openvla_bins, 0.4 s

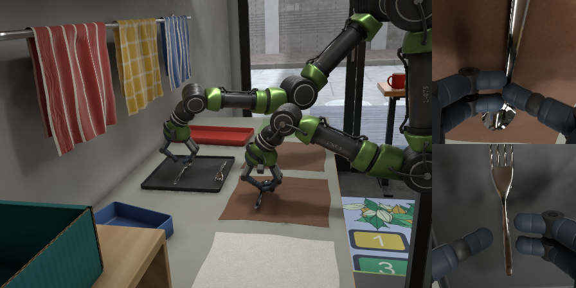R -118 62 1274, 9 91 41, 98 0 -22, 18, tips 0 -18 130, 12 17 131, -12 17 131. L 137 133 1099, 10 89 45, -97 -2 24, 0, tips 0 7 129, 12 -6 131, -12 -7 131. Base. Camera 515, -6 -94 -33

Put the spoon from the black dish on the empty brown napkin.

130 141 130 128 128 128 37 128 128 128 128 128 128 128 128 128 128 131 129 128 128 128 0 128 130 129 128 128 128 128 127 129 128 128 128
